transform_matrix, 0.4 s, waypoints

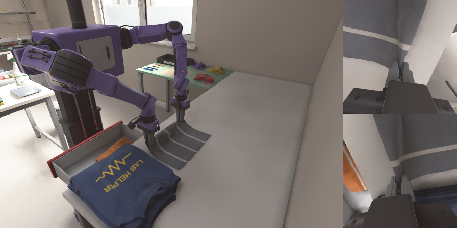R 409 -33 842, 0 0 -100, 99 -12 0, 12. L 442 232 842, 0 0 -100, -99 12 0, 11. Base. Camera 843 -617 1416, -41 76 -50, 88 48 0
right matrix: 0.121 0.993 0.001 0.409 0.993 -0.121 -0.004 -0.033 -0.004 0.001 -1.000 0.842; gripper: 0.012
left matrix: -0.124 -0.992 -0.004 0.442 -0.992 0.124 0.002 0.232 -0.001 0.005 -1.000 0.842; gripper: 0.011
base: 0.000 0.000 0.000

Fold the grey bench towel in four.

right matrix: 0.121 0.993 0.000 0.383 0.993 -0.121 -0.003 -0.030 -0.003 0.001 -1.000 0.813; gripper: 0.007
left matrix: -0.125 -0.992 0.001 0.416 -0.992 0.125 0.002 0.235 -0.002 -0.001 -1.000 0.813; gripper: 0.007
